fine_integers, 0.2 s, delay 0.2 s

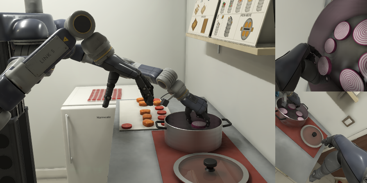R 358 -333 271, 0 0 -100, 99 17 0, 96, tips 15 -12 123, 21 106 124, 4 106 125, -13 107 122, -28 104 102. L 656 17 63, 24 35 -91, -82 57 0, 39, tips 15 -9 125, 15 -83 126, 6 -44 67, -10 -41 60, -21 -40 54. Base. Camera 358 -1072 490, 4 97 -25, 100 -5 -2
35799,-33301,27131,20205,24044,16,9600,1497,-1204,12306,2111,10566,12423,396,10634,12532,-1253,10669,12162,-2814,10436,10222,65586,1723,6278,-12639,24329,2815,3879,1466,-931,12456,1490,-8264,12560,623,-4356,6742,-975,-4100,6000,-2129,-4028,5450,0,0,0

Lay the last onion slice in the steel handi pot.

35782,-33322,27132,20201,24044,25,9600,1492,-1200,12307,2112,10562,12425,393,10631,12533,-1256,10666,12164,-2816,10434,10224,65762,2044,2810,-12630,24331,2765,2423,1516,-1131,12456,1490,-8013,12560,621,-4357,6733,-986,-4119,6015,-2091,-4026,5449,-1,2,-1
